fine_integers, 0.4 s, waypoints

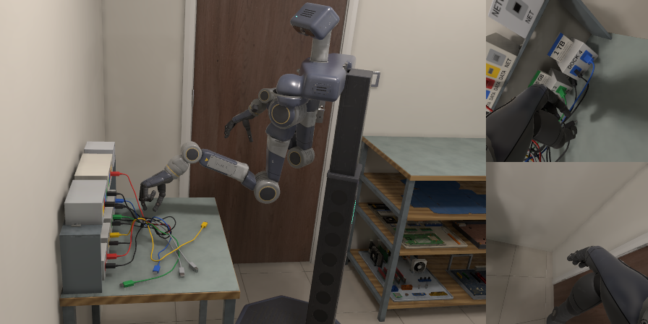R 390 -279 134, 0 0 -100, 100 0 0, 96, tips 15 -12 123, 21 106 124, 4 106 125, -13 107 122, -28 104 102. L 483 394 63, -2 28 -96, -93 -35 -9, 8, tips 15 -30 124, 15 -63 125, 6 -43 74, -10 -40 66, -21 -39 59. Base. Camera -224 1760 834, 26 -90 -36, -95 -30 8
38972,-27919,13353,-22206,-22213,-34,9600,1494,-1203,12306,2111,10566,12423,395,10634,12532,-1254,10670,12162,-2815,10437,10222,48301,39441,6269,-24055,16371,2499,814,1494,-3021,12404,1516,-6335,12520,633,-4335,7442,-999,-4034,6588,-2146,-3948,5908,0,0,0

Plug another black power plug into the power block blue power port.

38997,-27907,13348,-22207,-22213,-50,9600,1492,-1200,12307,2112,10562,12425,393,10631,12533,-1256,10666,12164,-2816,10434,10224,48082,39413,2961,-19963,14690,5045,857,1497,-2939,12451,1468,-6345,12513,622,-4337,7374,-1003,-4040,6580,-2110,-3967,5854,2,-1,0
